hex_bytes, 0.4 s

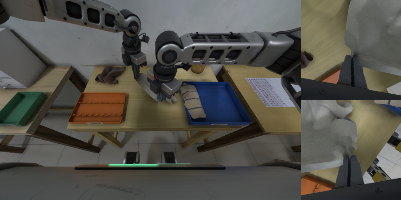R 42 341 238, 0 100 0, 65 1 -76, 2. L -68 337 377, 0 100 0, 66 0 -75, 2. Base. Head 0 56. Camera 445, 0 83 56, 100 0 0

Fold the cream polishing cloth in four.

9B67F45A98038005DEFFF7EE7FB5DE8147F65D5FFF800800800800800
